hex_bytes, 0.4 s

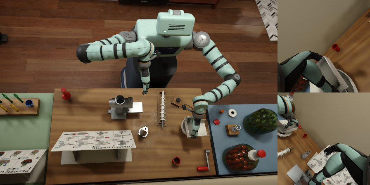R 151 1020 478, 0 100 0, 11 0 -99, 81, tips 13 -10 103, 18 89 104, 3 90 105. L 464 1253 307, 0 100 0, -11 0 99, 81, tips 13 17 100, 18 -91 103, 4 -91 104. Base. Camera 2173, 11 92 38, 99 -12 0

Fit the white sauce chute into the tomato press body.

8067FC7FE800800800000800800800800800800800800800A02A38823806801B5901F800800800800800800800800800800800800
